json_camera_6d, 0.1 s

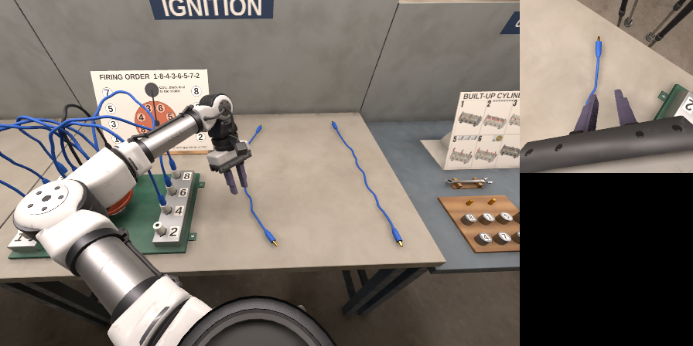R -60 38 666, 21 88 43, -68 45 -58, 28. Base. Head -2 47. Camera 635, 0 -68 -73
{"arm": {"position": [-0.060, 0.038, 0.666], "rotation": [0.705, 0.167, -0.689, -0.677, 0.446, -0.585], "gripper": 0.028}, "base": [0.000, 0.000, 0.000], "head": [-0.029, 0.821]}

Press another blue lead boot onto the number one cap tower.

{"arm": {"position": [-0.032, 0.064, 0.664], "rotation": [0.548, 0.028, -0.836, -0.766, 0.419, -0.488], "gripper": 0.028}, "base": [0.000, 0.000, 0.000], "head": [-0.030, 0.821]}
